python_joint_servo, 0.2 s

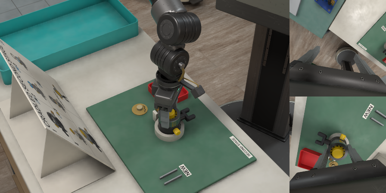R joints 108 3 -114 78 -71 22 60, 573 -57 73, 0 0 -100, 96 27 0, 59. L joints 138 33 -133 94 -75 37 141, 532 343 239, 0 0 -100, 0 -100 0, 110. Torso joints 623. Camera 1307 438 1024, -56 -44 -70, -59 80 -3
right.servo_j([1.885, 0.044, -1.993, 1.366, -1.231, 0.388, 1.047])
right.gripper.move(0.059)
left.servo_j([2.409, 0.579, -2.327, 1.646, -1.304, 0.654, 2.460])
left.gripper.move(0.110)
torso.move(0.623)

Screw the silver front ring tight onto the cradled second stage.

right.servo_j([1.879, 0.044, -1.986, 1.361, -1.239, 0.384, 1.547])
right.gripper.move(0.049)
left.servo_j([2.408, 0.579, -2.327, 1.645, -1.304, 0.654, 2.459])
